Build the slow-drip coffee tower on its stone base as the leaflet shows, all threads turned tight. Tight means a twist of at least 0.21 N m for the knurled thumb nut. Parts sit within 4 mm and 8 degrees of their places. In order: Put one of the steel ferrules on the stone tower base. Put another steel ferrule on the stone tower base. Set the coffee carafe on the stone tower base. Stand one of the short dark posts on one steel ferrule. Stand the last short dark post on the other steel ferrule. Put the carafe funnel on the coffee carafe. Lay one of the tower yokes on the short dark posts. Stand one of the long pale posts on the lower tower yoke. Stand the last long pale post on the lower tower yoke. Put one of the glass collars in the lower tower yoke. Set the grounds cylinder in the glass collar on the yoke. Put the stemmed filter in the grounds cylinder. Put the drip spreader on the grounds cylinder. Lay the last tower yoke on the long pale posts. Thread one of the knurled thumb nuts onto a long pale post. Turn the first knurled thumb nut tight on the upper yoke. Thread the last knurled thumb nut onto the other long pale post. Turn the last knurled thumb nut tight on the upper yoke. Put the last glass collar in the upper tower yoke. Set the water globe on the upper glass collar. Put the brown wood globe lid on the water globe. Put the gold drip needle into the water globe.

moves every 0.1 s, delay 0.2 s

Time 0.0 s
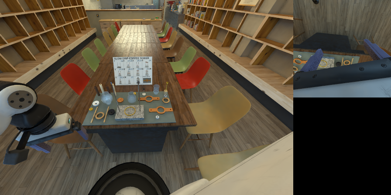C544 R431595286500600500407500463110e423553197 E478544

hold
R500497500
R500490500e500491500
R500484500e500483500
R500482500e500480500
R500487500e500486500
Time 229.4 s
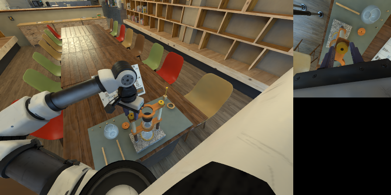C546 R485603316500600500406500535039e408564271 E468546

R500500500500445500500
R500500500501445500500
R500500500501445500500e502485491
R500499499500446499500e502493495
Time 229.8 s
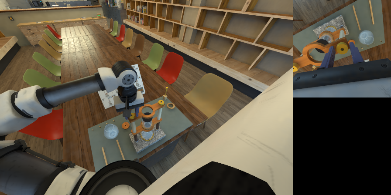C546 R485603316500600500409500459039e409552266 E468546

R500500500500446499500e499501499
R499500501500445500500e499503501
R500500500500445500500e500500500
R500500500500445500500e501498499
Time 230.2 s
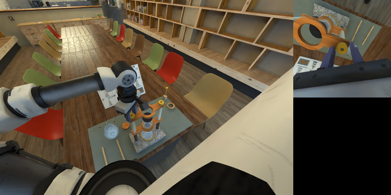C546 R485604316500600500463500407039e410548264 E468546

R500500500500445500500e501495497
R500500500500445500500e500501500
R500500500500445500500e500500500
R500500500500445500500e500501501
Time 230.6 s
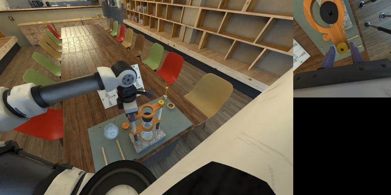C546 R485603316500600500539500408039e410547264 E468546

R500500500500445500500e500501501
R500500500500445500500e500500499
R500500500500445500500e500502501
R500500500500445500500e500500500
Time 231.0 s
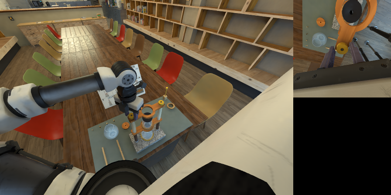C546 R485603316500600500592500462039e410548264 E468546

R500500500500445500500e500501501
R500500500500445501500e499502501
R500500500500445500500e501499500
R500500500500445500500e500502501
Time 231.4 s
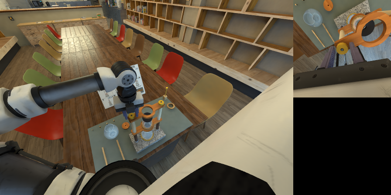C546 R484604316500600500593500538039e410548264 E468546

R500500500500447500500e501496498
R500500500500456500500e502495498
R500500500500466500500e500501501
R500500500500481500500
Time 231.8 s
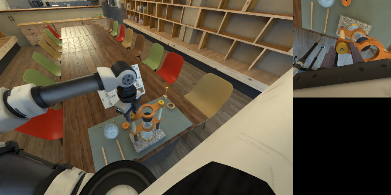C546 R485603316500600500542500591039e410548264 E468546

R500500500500493500500e499505503
hold
R500500500500500500480
R500500500
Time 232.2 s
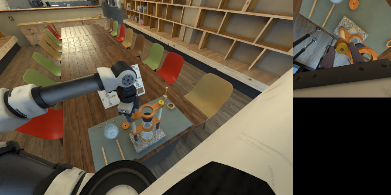C546 R485604316500600500519500598039e410548264 E468546

hold
hold
hold
hold
R500500500500502500500
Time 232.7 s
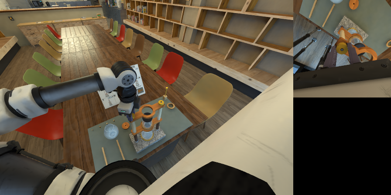C546 R485604316500600500519500598028e410549264 E468546

R500500500500514500500
R500500500500528500500
R500500500500541500500
R500500500500549500500e496528513
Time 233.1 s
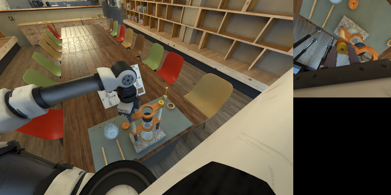C546 R484604316500600500526500597027e410550264 E468546

R500500500500554500500
R500500500500555500500e499513506
R501500500500555500500e499506503
R500500500500555500500e500500500
